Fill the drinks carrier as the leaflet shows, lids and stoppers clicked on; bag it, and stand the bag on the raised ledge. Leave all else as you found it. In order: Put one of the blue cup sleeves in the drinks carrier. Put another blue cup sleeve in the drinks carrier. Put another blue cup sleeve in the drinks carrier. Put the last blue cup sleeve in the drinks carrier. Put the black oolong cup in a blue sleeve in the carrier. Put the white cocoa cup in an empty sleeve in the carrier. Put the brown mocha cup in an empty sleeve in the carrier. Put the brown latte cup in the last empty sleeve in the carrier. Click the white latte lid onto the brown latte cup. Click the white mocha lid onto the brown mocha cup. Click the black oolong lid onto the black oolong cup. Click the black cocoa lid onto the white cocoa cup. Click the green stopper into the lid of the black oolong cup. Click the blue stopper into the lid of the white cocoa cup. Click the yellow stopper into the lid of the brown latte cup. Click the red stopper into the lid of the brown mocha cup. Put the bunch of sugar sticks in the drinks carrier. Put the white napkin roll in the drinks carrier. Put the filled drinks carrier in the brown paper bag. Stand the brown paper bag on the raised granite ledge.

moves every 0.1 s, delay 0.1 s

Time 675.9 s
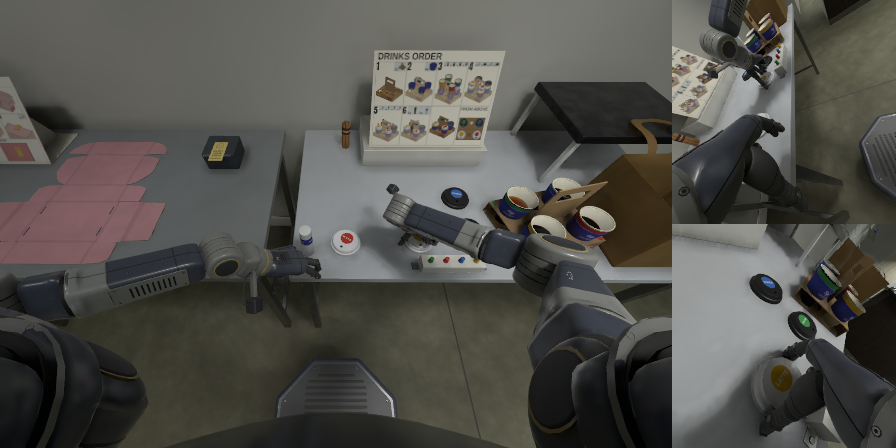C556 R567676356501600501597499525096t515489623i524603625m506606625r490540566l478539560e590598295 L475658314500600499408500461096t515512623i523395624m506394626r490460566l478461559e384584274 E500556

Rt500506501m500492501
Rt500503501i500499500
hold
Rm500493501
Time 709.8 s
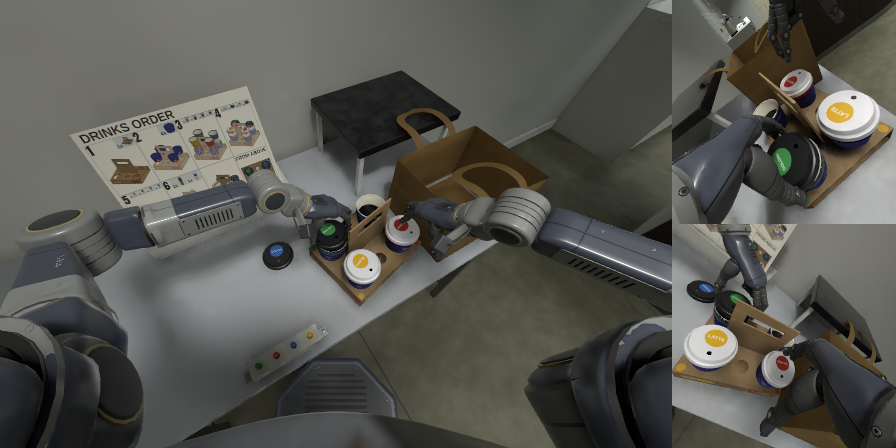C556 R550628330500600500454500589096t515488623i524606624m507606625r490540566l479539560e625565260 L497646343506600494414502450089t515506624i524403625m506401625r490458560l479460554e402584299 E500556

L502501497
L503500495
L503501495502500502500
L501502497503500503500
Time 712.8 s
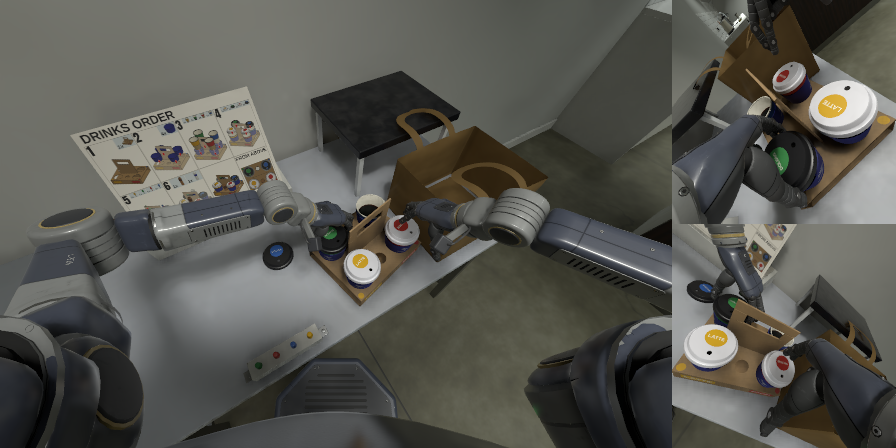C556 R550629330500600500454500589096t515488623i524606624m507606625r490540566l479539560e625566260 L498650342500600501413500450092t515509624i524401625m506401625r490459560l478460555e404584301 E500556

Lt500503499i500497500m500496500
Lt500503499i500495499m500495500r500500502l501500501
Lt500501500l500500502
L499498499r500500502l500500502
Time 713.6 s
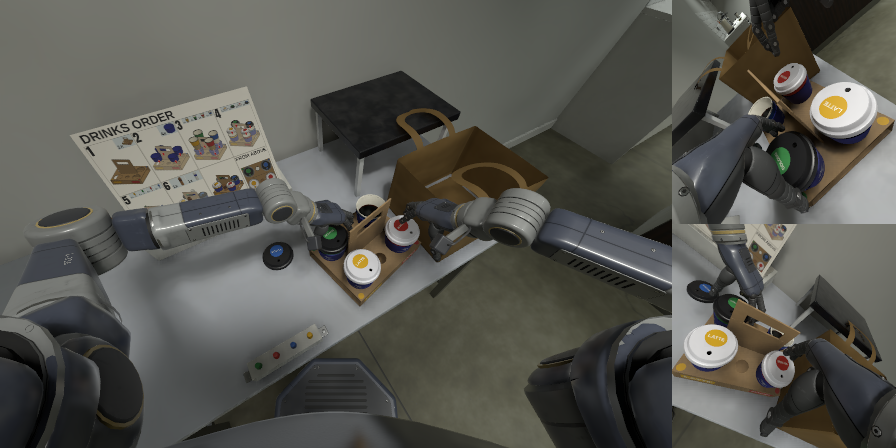C556 R550628330500600500454500589096t515488623i524606624m507606625r490540566l479539560e625565260 L497648342500600500414500450096t515513623i524394624m506394625r490459565l478460558e403583300 E500556

L499485499r500501501l500501501e499490504
hold
hold
hold
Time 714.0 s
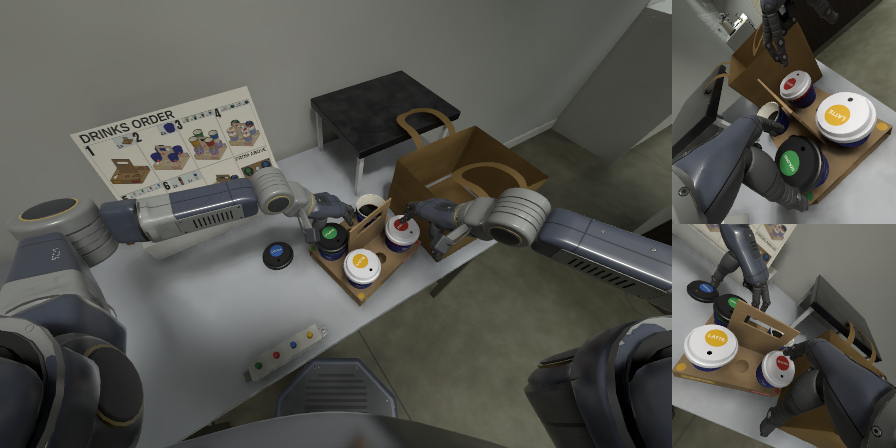C556 R550628330500600500454500589096t515488623i524606624m507606625r490540566l479539560e625565260 L497641342499600500413500450096t515512623i523394624m507394625r490460566l478461559e402579302 E500556

hold
Ll501500501
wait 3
Lt500498501i500501500m500501500
Lt500485501i500509501m500510500
Lt500483501i500513501m500513500
Li500513500m500512500
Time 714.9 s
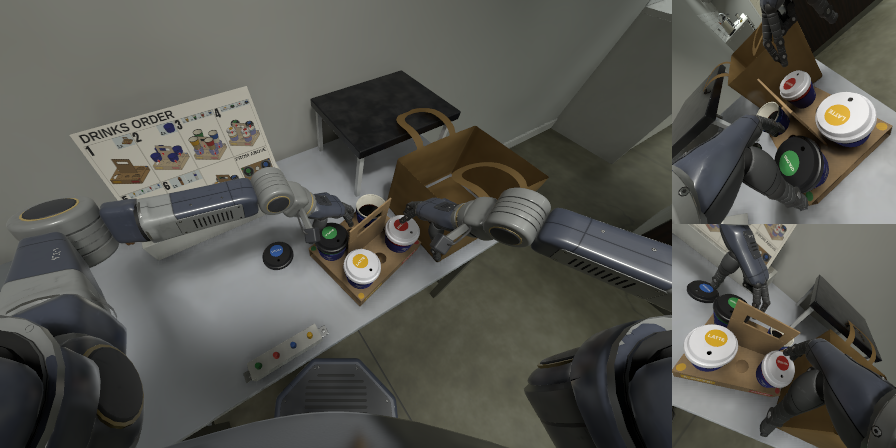C556 R550628330500600500454500589096t515488623i524606624m507606625r490540566l479539560e625565260 L497641342499600500413500450094t515507624i523398625m507397625r490460566l479461560e402579301 E500556

Lt500490500i500512500m500512500
Li500505500m500511500
Li500505500m500505500
Li500501500m499500500
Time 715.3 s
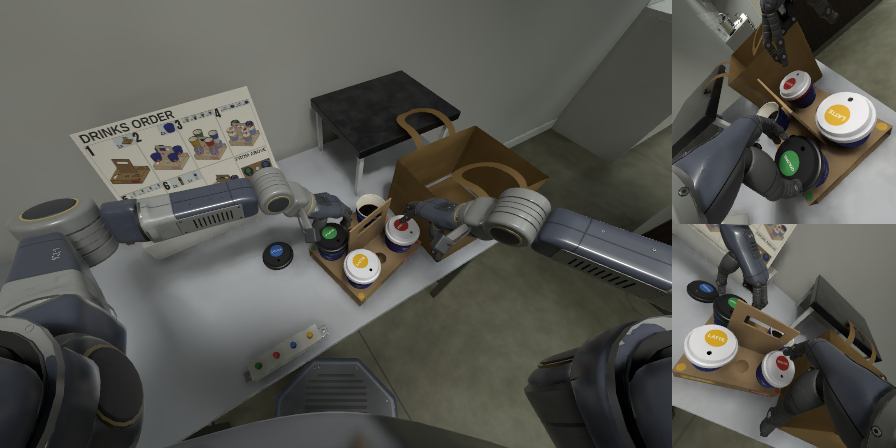C556 R550628330500600500454500589096t515488623i524606624m507606625r490540566l479539560e625565260 L497641342499600500413500450062t515491624i523414625m507414625r490460566l479461560e402579301 E500556

Lt500493500i500504500m500502500r500500499l500500499
L500501499t500501500i501500500m500501500r500499500l500501500
L501505498499500500500t500495500i500504500m500504500r500500499l500500499
L501510498t500503500i500501500m500501500r500500501l500500501
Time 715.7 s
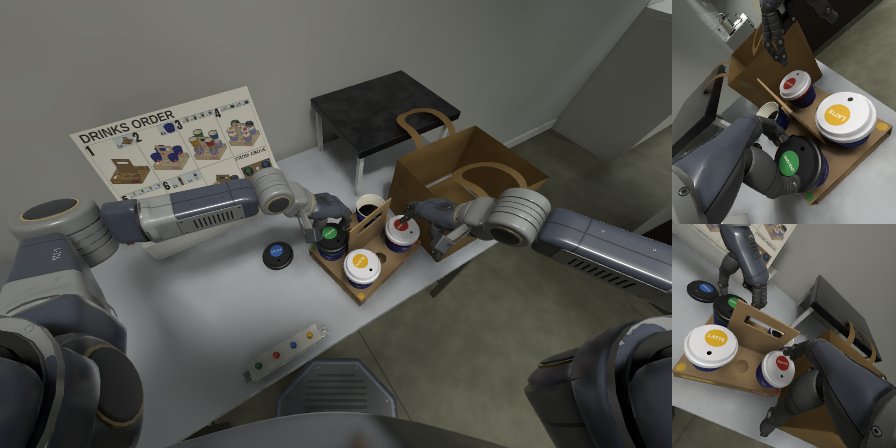C556 R550628330500600500454500589096t515488623i524606624m507606625r490540566l479539560e625565260 L497642342499600500413500450056t515487625i524416625m506416625r490460566l479461559e402580301 E500556

L500514499
L498515499500500500500t500503500
Li500497500m500498501
L498515498m500497501l500500499
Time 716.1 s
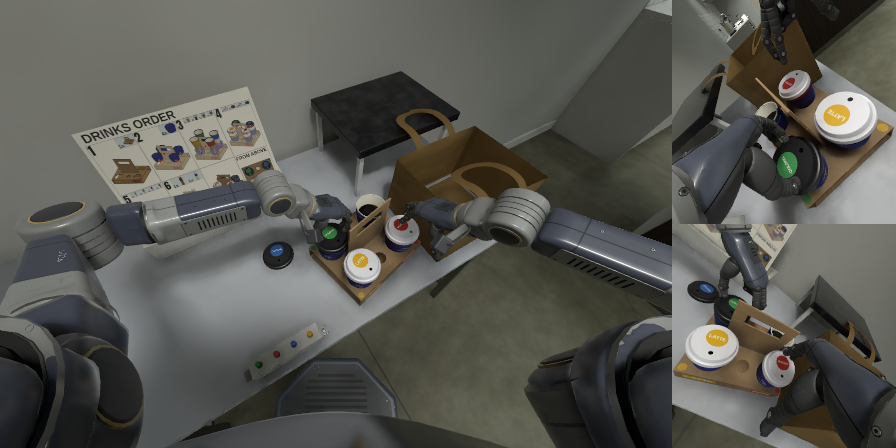C556 R550628330500600501454500589096t515488623i524606624m507606625r490540566l479539560e625566261 L498643343501600500414501450054t515488624i523420625m506419625r490460567l479461560e403581303 E500556

Li501496500
L497514498
L498502498t501511500i501486500m500487501
L499483499t501522499i500477499m500475500e497490502
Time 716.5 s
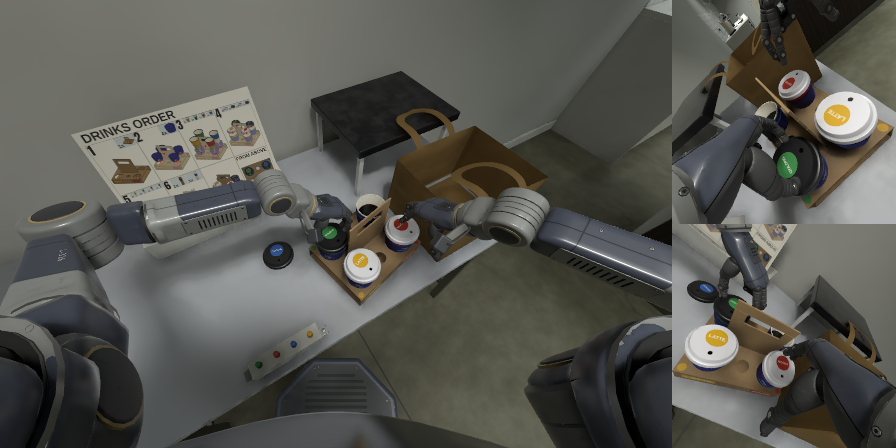C556 R550628330500600500454500589096t515488623i524606624m507606625r490540566l479539560e625566261 L498643343500600500414500450055t515488624i524419625m506418625r490460567l478461559e403581302 E500556

L496469500500501499500t501526497i500472496m500468498e493483501
L489468498500503499500t500514498i500487498m500485499e488483496
L474480497500506499500t499504499i500498500m500498500e481488487
L459492499500510500500t499498501m500505501
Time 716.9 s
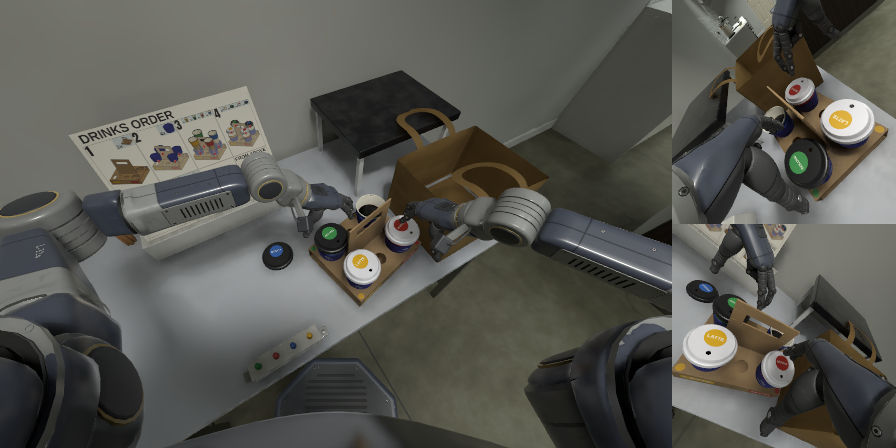C556 R550628330500600500454500589096t515488623i524606624m507606625r490540566l479539560e625565260 L494632342500600499412500453096t516514622i524391623m506389624r490460567l478461559e400576301 E500556

L450501500500512500500i500502501
L449507500500513500500
R499500500 L453516500500513500500
L460526500500513500500e493517480
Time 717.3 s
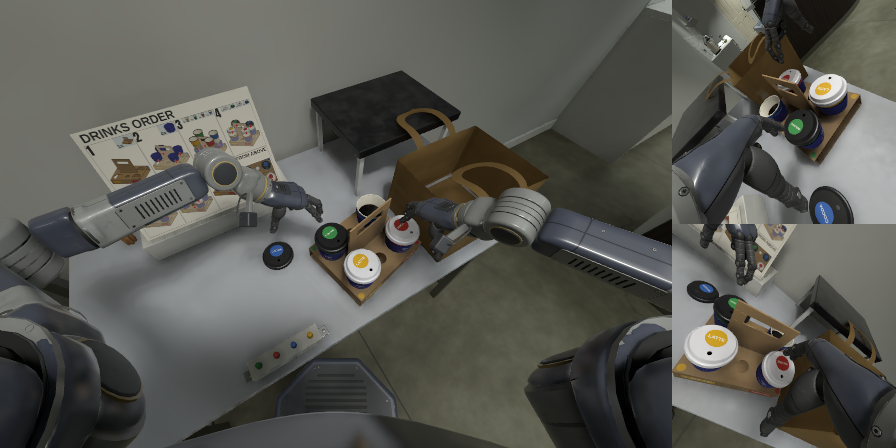C556 R550628330500600500454500589096t515488623i524606624m507606625r490540566l479539560e626565260 L473634343500600500405500469096t515512623i524394624m506393625r490460567l478461559e389576289 E500556

L468536499500512500500e499518487
L476543499500510501500e505520493
L481547499500509501500e509522496
L483548500501509501500e511522498
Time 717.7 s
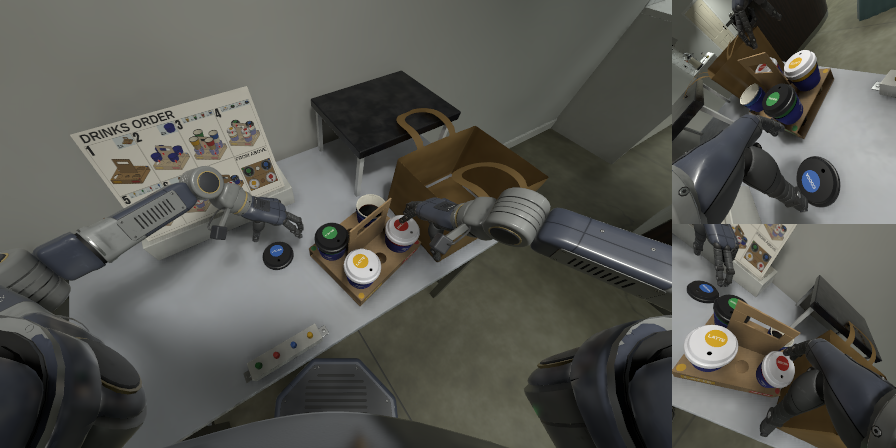C556 R550628330500600500454500589096t515488623i524606624m507606625r490540566l479539560e625565260 L460651343500600499401500486096t515512623i524394624m506393625r490460567l478461559e388585282 E500556

L487535499501507501500e509516500
L495514498
hold
L500499499500500500500
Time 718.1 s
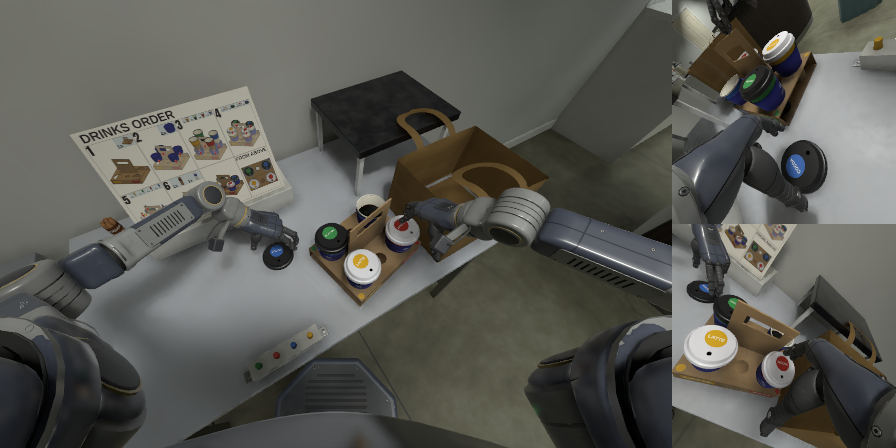C556 R550628330500600500454500589096t515488623i524606624m507606625r490540566l479539560e625565260 L456663343500600500400500494096t515512623i524394624m506393625r490460567l478461559e391592281 E500556

hold
hold
L500506500
L500515500
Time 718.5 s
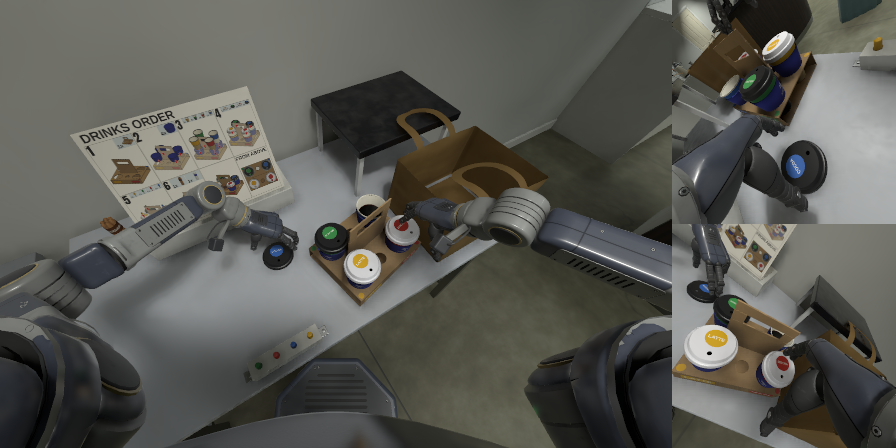C556 R550628330500600500454500589096t515488623i524606624m507606625r490540566l479539560e625565260 L456663343500600499400500494096t515512623i524394624m506393625r490460567l478461559e391592281 E500556

L500520499
L500519499
L500517499
L500517499e506505502
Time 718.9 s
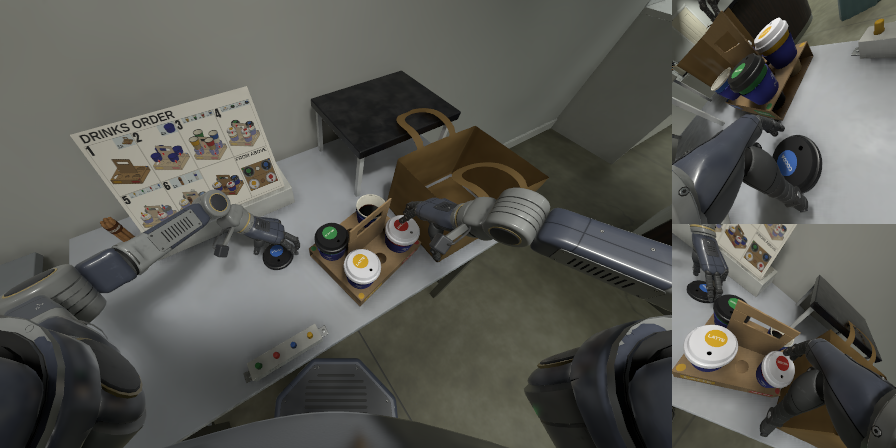C556 R550628330500600500454500589096t515488623i524606624m507606625r490540566l479539560e625565260 L456672343500600499400500493096t515512623i524394624m506393625r490460567l478461559e394596281 E500556

L500512499501500500500
hold
L499501499
hold
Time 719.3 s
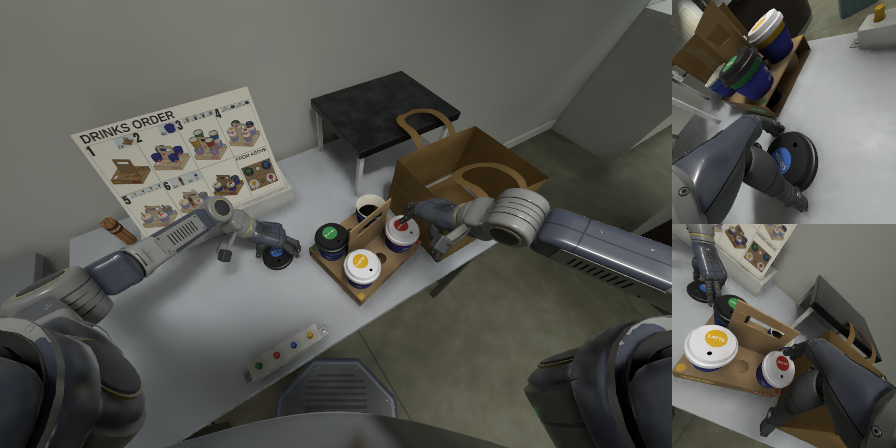C556 R550628330500600500454500589096t515488623i524606624m507606625r490540566l479539560e625566260 L456676343500600500400500494096t515512623i524394624m506394625r490460567l478461559e396598281 E500556

Li500502501m500502501
Lt500496501i500509501m500506500
Li500508501
Lt500496501i500506500m500506500
Lt500497501i500501500m500507501
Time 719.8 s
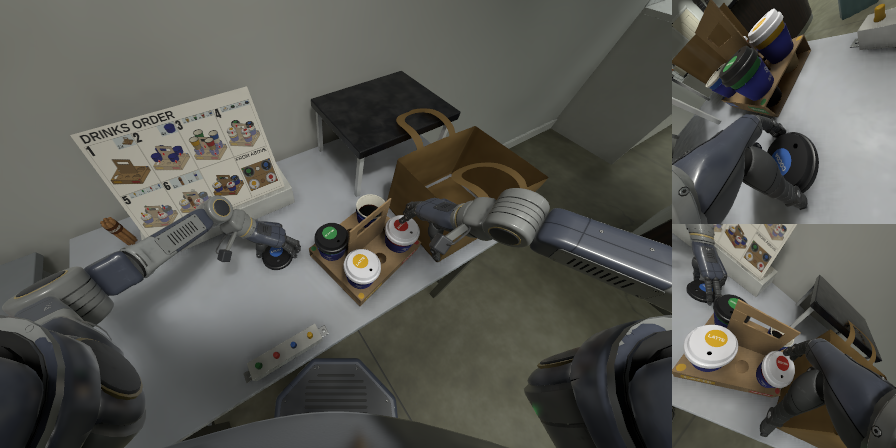C556 R550628330500600500454500589096t515488623i524606624m507606625r490540566l479539560e625566260 L456676343501600500400501494095t515509624i524402625m506396625r490460567l478461559e396598281 E500556

L499500499t500498500m500507501
Lm500507501
Lt500499500m500506500
Li500501500m500506500
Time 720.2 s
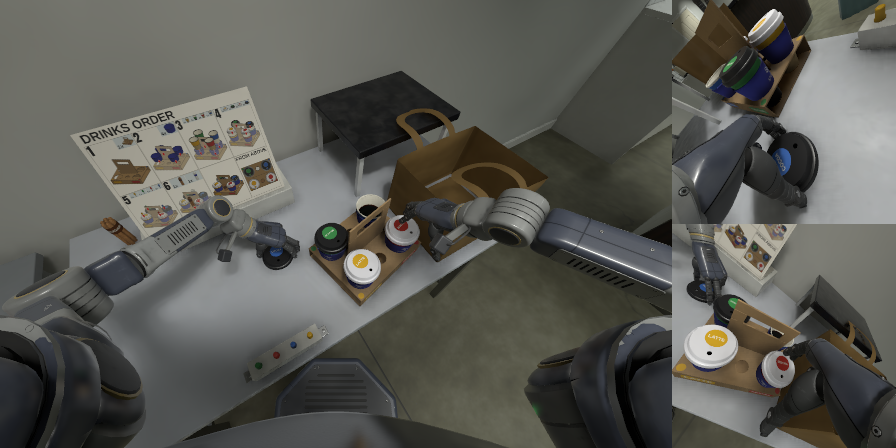C556 R550628330500600500454500589096t515488623i524606624m507606625r490540566l479539560e625566260 L456676343501600500400501494092t515508624i524401625m506400625r490460567l478461559e396598281 E500556

Lt500496501i500502500m500501500
Lt500490502i500504501m500502501r500500499
Lt501486502i499506501m500504501r500500497l501500498
Lt501485502i499507501m500507501
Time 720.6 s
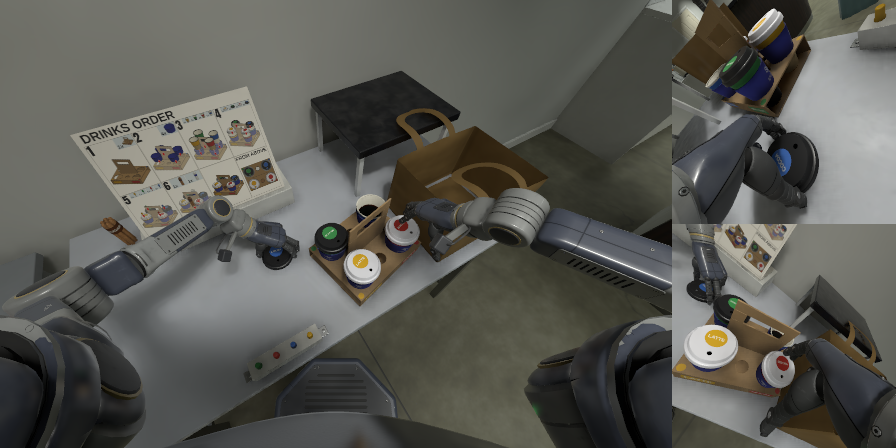C556 R550628330500600500454500589096t515488623i524606624m507606625r490540566l479539560e625566260 L456676343501600500400501494091t515508624i524402625m506401625r490460566l478461559e396598281 E500556

Lt500492502i499505501m500505501r500500497l501500497
Lr500500497
L499493499i500505501r500500497l500500498
L499481499r500499498l500499498
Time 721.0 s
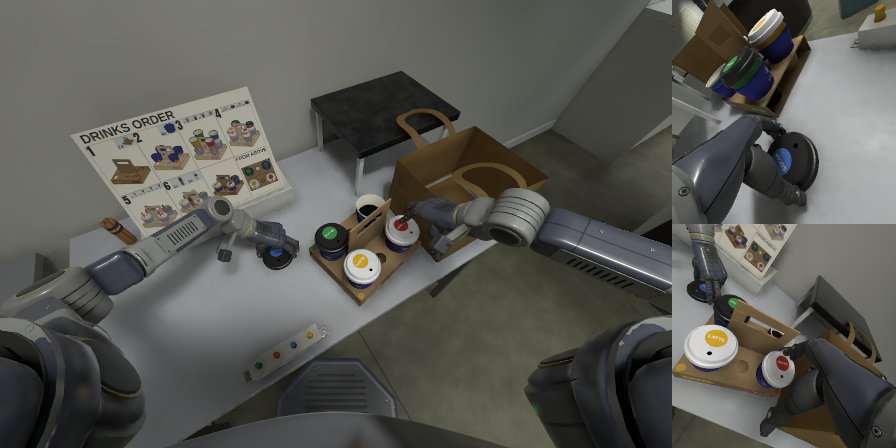C556 R550628330500600500454500589096t515488623i524606624m507606625r490540566l479539560e625566260 L456676343501600500400501494090t515507624i523402625m506402625r490460562l479461556e396598281 E500556

L504470503500499500500
L510465508500497500500e494482511
L518464514500495501500
L525465521500494500500
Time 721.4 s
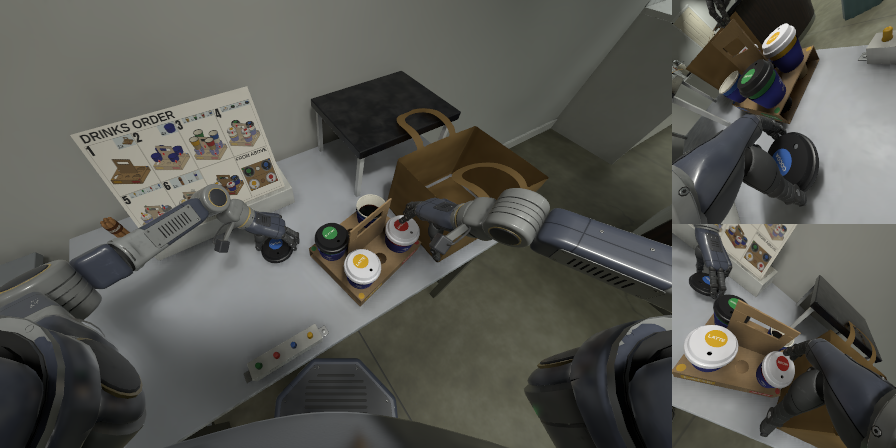C556 R550628330500600500454500589096t515488623i524606624m507606625r490540566l479539560e626565260 L458664345500600500400500491089t515507625i524403625m506402626r490459560l479460554e393593283 E500556

L530470526500493500500
L533476529500492500500
L536479530500492500500e524486532
L537481530501492500500e527485532
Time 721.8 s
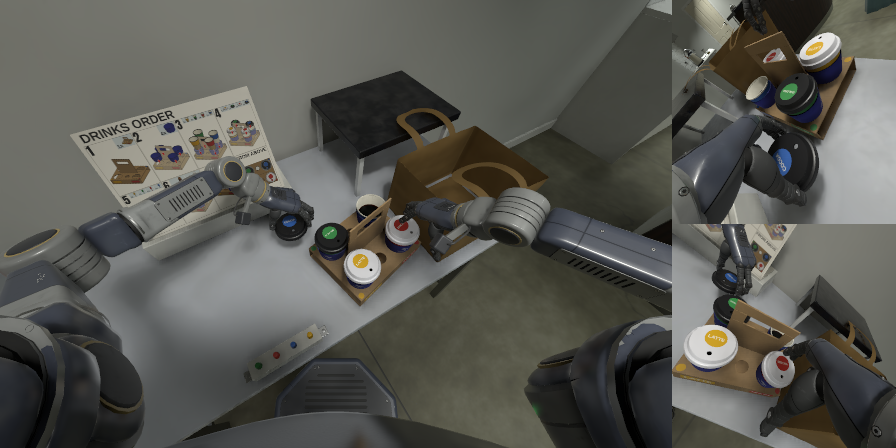C556 R550628330500600500454500589096t515488623i524606624m507606625r490540566l479539560e625565260 L471651356500600500402499481089t515507625i524403625m506402626r490459560l479460554e398586294 E500556

L540483525501492500500e529487529
L543484520501492499500e530489525
L546485513501492499500e530487523
L547487506501493500500
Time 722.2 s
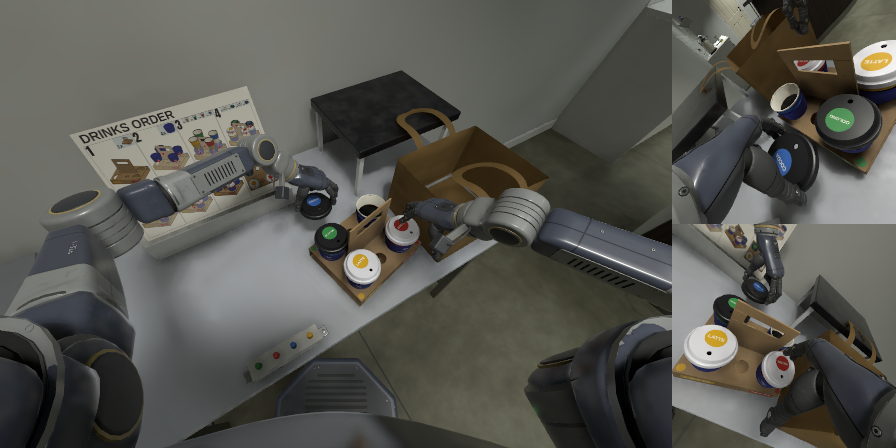C556 R550628330500600500454500589096t515488623i524606624m507606625r490540566l479539560e625565260 L489644368500600500405500469089t515507625i524403625m506402626r490459560l479460554e411580307 E500556

L548488502501493500500
L549487500501492500500
L550488498500492500500e536486515
L549489498500493500500e539486513
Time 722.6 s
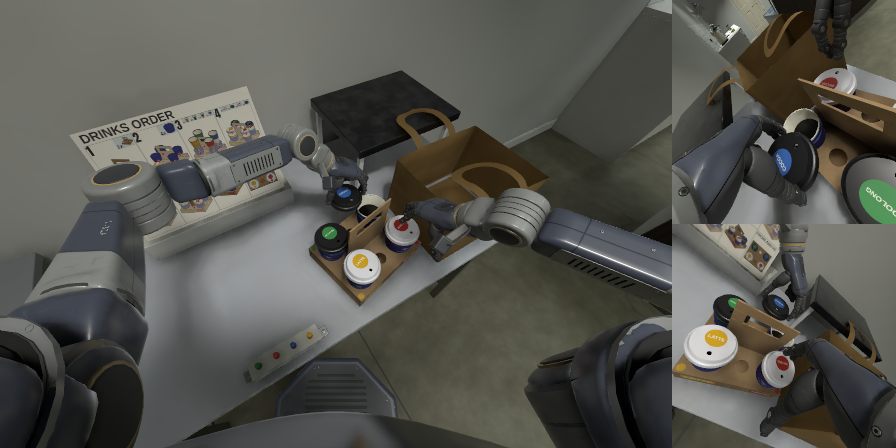C556 R550628330500600500454500589096t515488623i524606624m507606625r490540566l479539560e625565260 L511638370499600500409499458089t515507625i524403625m506402626r490459560l479460554e425574315 E500556

L537500498501494500500e533495508
L519517498e521507502
L505519499501499499500
L499509498
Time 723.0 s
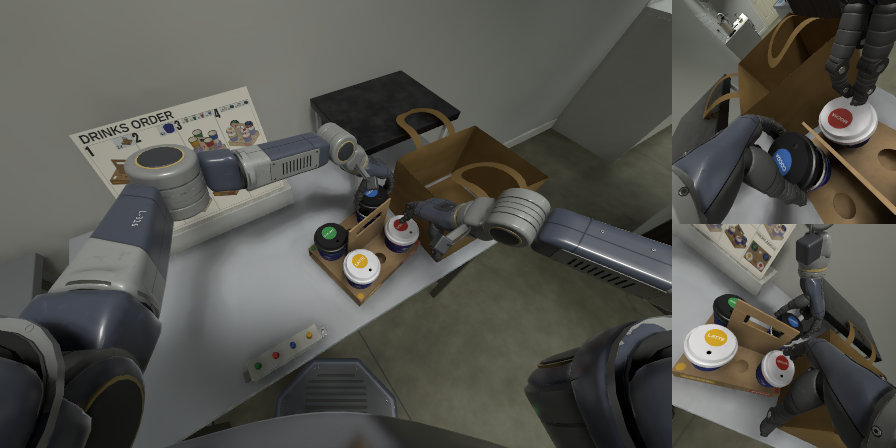C556 R550628330500600500454500589096t515488623i524606624m507606625r490540566l479539560e625565260 L527639370499600500413499451089t515507625i524403625m506402626r490459560l479460554e438572319 E500556

L498501499
hold
hold
L498502500498500498500
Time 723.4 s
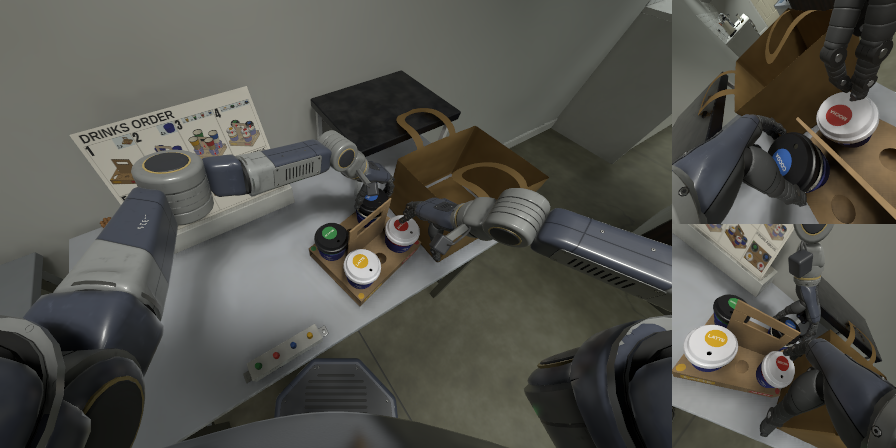C556 R550628330500600500454500589096t515488623i524606624m507606625r490540566l479539560e625565260 L527642370500600501413500450089t515507625i524403625m506402626r490459560l479460554e439573318 E500556

L496507502496500495500
L495509501496500495500
L496507500498500497500
L498505499
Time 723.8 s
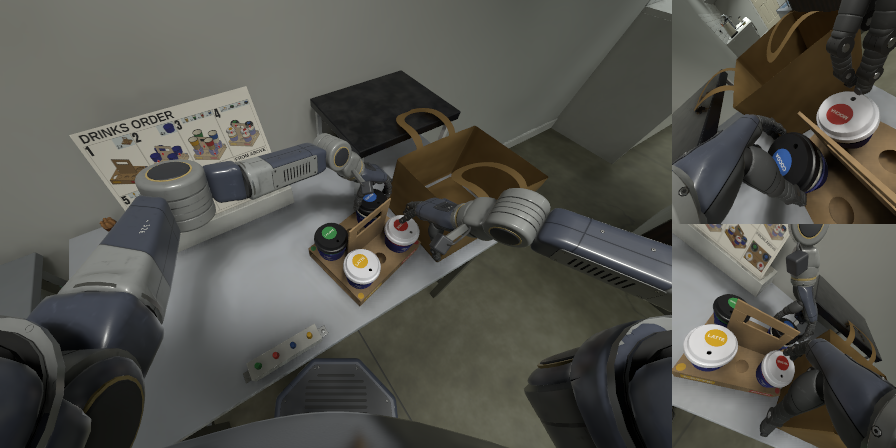C556 R550628330500600500454500589096t515488623i524606624m507606625r490540566l479539560e625565260 L526644370505600496413502451089t515507625i524403625m506402626r490459560l479460554e438578317 E500556

L500504498
L501502497
L502500496
L502500495501500501500
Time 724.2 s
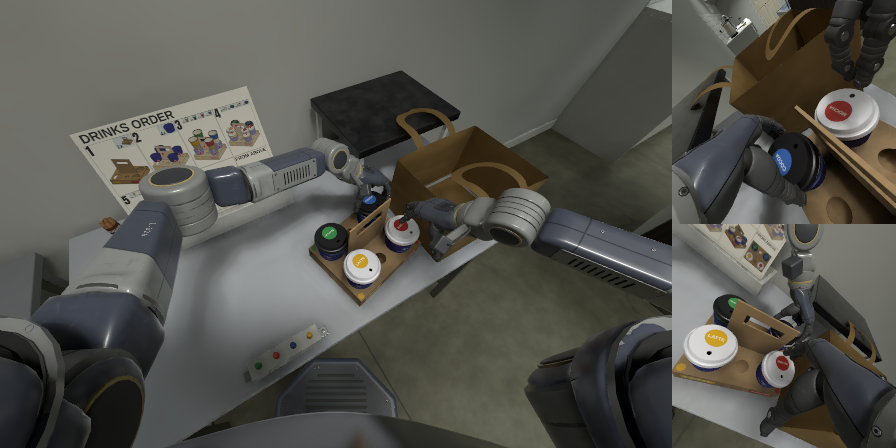C556 R550628330500600500454500589096t515488623i524606624m507606625r490540566l479539560e625565260 L527646370506600495413503450089t515507625i524403625m506402626r490459560l479460554e438579317 E500556

L501501496503500502500
L501502497504500503500
L500504498504500504500
L500503498503500503500
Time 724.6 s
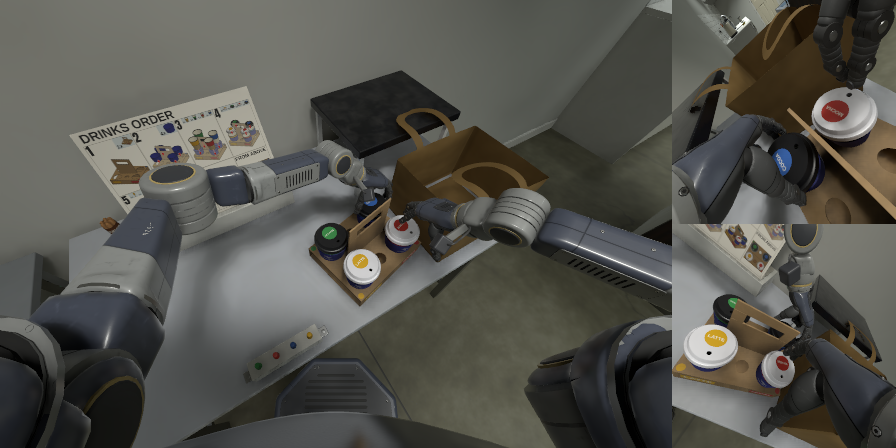C556 R550628330500600500454500589096t515488623i524606624m507606625r490540566l479539560e625565260 L527647369502600499413502450089t514506625i524403625m506402626r490459560l479460554e439578317 E500556

hold
hold
hold
L499501499t501492501i500505501
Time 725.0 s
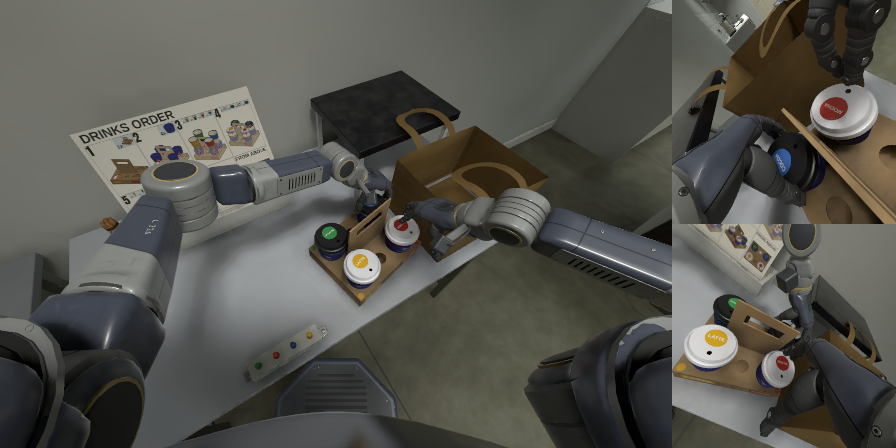C556 R550628330500600500454500589096t515488623i524606624m507606625r490540566l479539560e625565260 L528648369500600502413501450089t514507624i524403625m506402626r490459560l479460554e440577318 E500556

L499502499l500500501
Lr500500501
L499502498l500500502
L499503498
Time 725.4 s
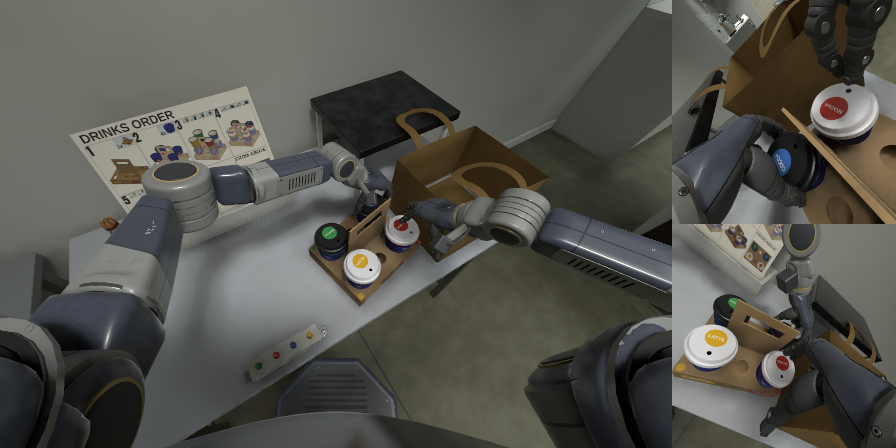C556 R550628330500600500454500589096t515488623i524606624m507606625r490540566l479539560e625565260 L528648369500600502413501450090t514507624i524403626m506402626r490459561l479460555e440578318 E500556

L499504498
L498505498t502490502
L498506498t502488502
L498507498
